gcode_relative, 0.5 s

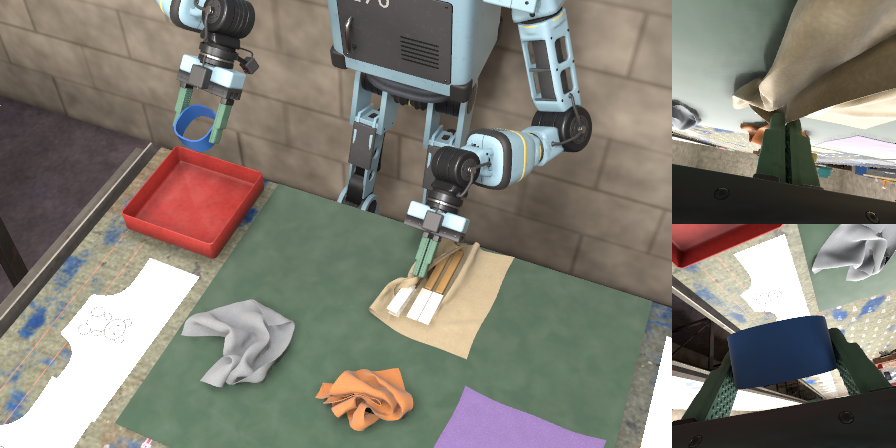R 571 -172 1149, 63 -6 -77, 10 99 1, 73. L 521 254 904, 76 0 -65, 1 100 1, 2. Base. Camera 1444 575 2158, -58 -31 -75, -44 90 -3

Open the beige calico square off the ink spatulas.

T1 G91 G1 X0.0 Y0.0 Z0.0 A0.0 B0.0 C0.0 S68.4
T2 G91 G1 X2.3 Y-26.3 Z21.8 A0.0 B0.0 C0.0 S2.4
